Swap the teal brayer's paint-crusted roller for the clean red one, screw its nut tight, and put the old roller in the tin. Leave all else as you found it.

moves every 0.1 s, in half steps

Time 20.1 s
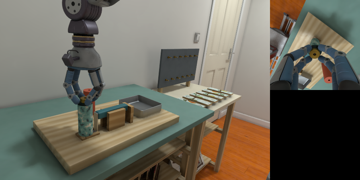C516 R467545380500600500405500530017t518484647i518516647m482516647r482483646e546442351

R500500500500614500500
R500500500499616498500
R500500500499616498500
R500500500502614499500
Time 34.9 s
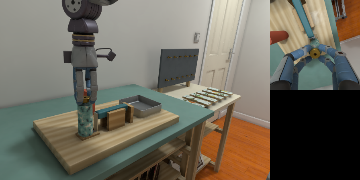C516 R467544380500600500531500405018t518483647i518517647m482517646r482483647e547442351

R500500500500614500500
R500500500499614498500
R500500500499614498500
R500500500500616500500
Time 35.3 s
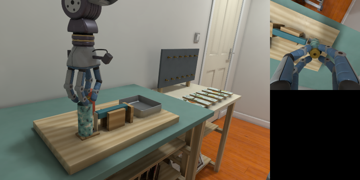C516 R467544380500600500451500413017t519483647i518517647m482517647r482483646e547442351

R500500500500616500500
R500500500500614500500
R500500500500614500500
R500500500502614499500
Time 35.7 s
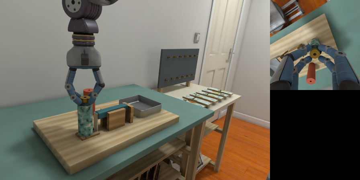C516 R467544380500600500402500479017t519483647i518517647m482517647r482483646e547442351

R500500500499614498500
R500500500500614500500
R501500502500614500500
R500500500500614500500
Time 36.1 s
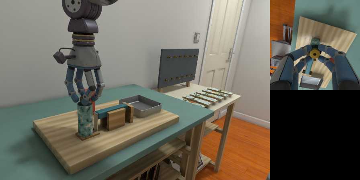C516 R467544380500600500418500558017t519483647i518517647m482517647r482483646e547442351

R500500500500616500500
R500498500502616499500
R500500500499614498500
R500500500500614500500
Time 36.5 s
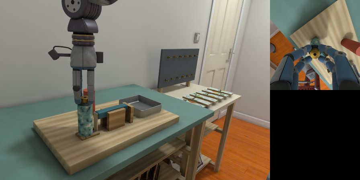C516 R467544380500600500489500599017t519483647i518517647m482517647r482483646e547442351

R500500500500614500500
R499500498502614499500
R500502500500614500500
R500500500500614500500
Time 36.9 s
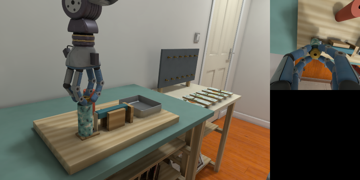C516 R467544380500600500566500575017t519483647i518517647m482517647r482483646e547442351

R501500502500614500500
R500500500499614498500
R500500500499616498500
R500500500502608499500
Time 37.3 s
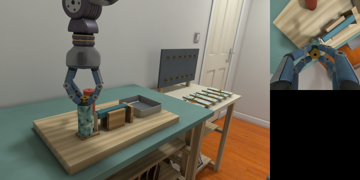C516 R467544380500600500600500501017t519483647i518517647m482517647r482483646e547442351

R500500500502568499500
R499500498500526500500
hold
hold
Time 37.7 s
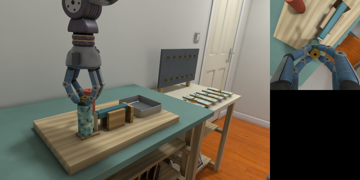C516 R467544380500600500598500481017t519483647i518517647m482517647r482483646e547442351

R500500500500498500500t500502500i500498500m500498500r500501500
Rt500505500i500494500m500495500r500505500
R500500500500496500500t500505500
R500500500500494500500t500505500i500494500m500495500r500505500
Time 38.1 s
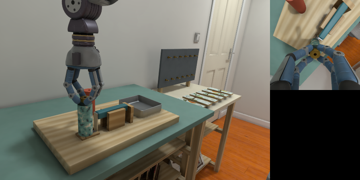C516 R467544380500600500599500483009t519488647i518513647m482513647r482487647e547442351

R500500500500488500500t500501499i500497498m500498499r500501499
R500500500500474500500t500504498i500493496m500494497r500505497
R500500500500440500500t500505497i500491495m500492496r500508496
R500498500500406500500i500493497
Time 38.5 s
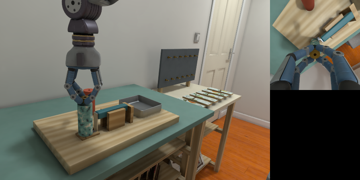C516 R467545380500600500599500515003t519491645i518510645m482509645r482490645e547442351

R500498500500390500500i500492498m500494498r500506498
R500498500498386501500t500505498i500491497m500493497r500507498
R500498500498384501500i500490496m500492497r500508497
R500498500501384502500t499506497i500489495m500491496r500509496
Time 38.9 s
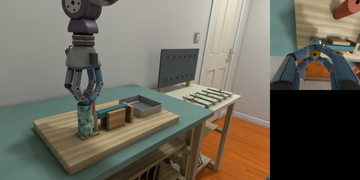C516 R467545380500600500556500583001t519491645i518509645m482508645r482491645e547442351

R500498500501386502500
R500498500500386500500
R500498500498386501500t500506498
R500498500498384501500
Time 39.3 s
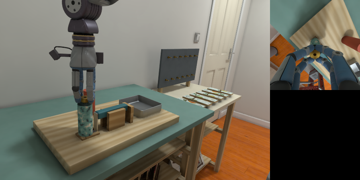C516 R467544380500600500476500597001t519492645i518508645m482508645r482491645e547442351

R500498500500384500500
R500498500500386500500
R500498500500386500500
R500498500500386500500
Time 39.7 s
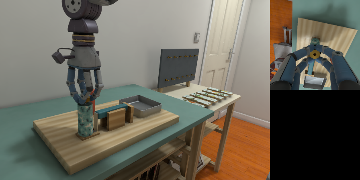C516 R467544380500600500412500547000t519492645i518508645m482508645r482491645e547442351

R500498500500386500500
R500498500498384501500
R500498500498384501500
R500498500500386500500
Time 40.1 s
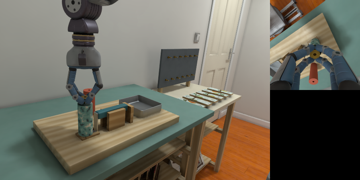C516 R467544380500600500406500466000t519492645i518508645m482508645r482491645e547442351

R500498500500386500500
R500498500500386500500
R500498500500386500500
R500498500500384500500
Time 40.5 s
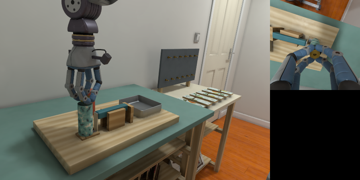C516 R467544380500600500462500408000t519492645i518508645m482508645r482491645e547442351

R500498500498384501500
R500498500498386501500
R500498500500386500500
R500498500501386502500
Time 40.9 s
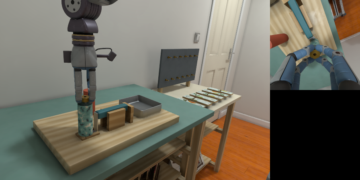C516 R467544380500600500543500410000t519492645i518508645m482508645r482491645e547442351

R500498500501384502500
R500498500500392500500
R500498500500432500500
R500498500500474500500
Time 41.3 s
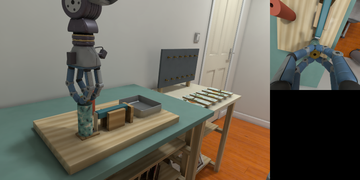C516 R467544380500600500587500451000t519492645i518508645m482508645r482491645e547442351

Rt499504498i500492496m500494497r500507497
Rt499503498i500494497m500496498r500505498
hold
Rt499503499i500494498
Rt499500500i500497499m500498499r500502499
R500498500500502500500t500496501i500503501m500504501r500497501
R500498500500504500500t500493501i500507501m500508502r500493502
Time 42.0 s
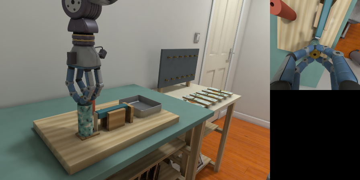C516 R467544380500600500587500451004t519490646i518510646m482509645r482490645e547442351

R500500500500506500500t500493501i500507501m500508502r500493502
R500500500500512500500i500507501m500507501r500494501
R500500500500526500500i500503500m500503500r500498500
R500500500500560500500i500501500m500501500
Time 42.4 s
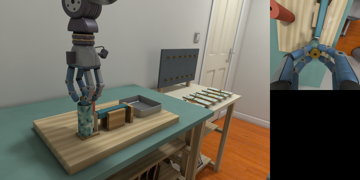C516 R467544380500600500582500442018t519483647i518517647m482517647r482483647e547441350

R500502500500594500500i500499500m500499500
R500502500500610500500
R500500500500614500500
R500500500500614500500
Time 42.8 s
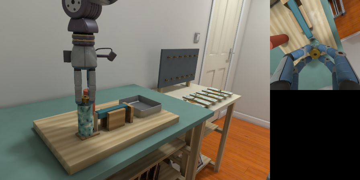C516 R467544380500600500521500402018t519483647i518517647m482517647r482483647e547441351

R500500500499614498500
R500500500499614498500
R500500500500616500500
R500498500500616500500
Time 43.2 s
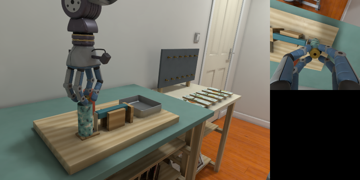C516 R467544380500600500442500419018t519483647i518517647m482517647r482483647e547442351

R500500500500614500500
R500500500500614500500
R500500500500614500500
R500500500500614500500
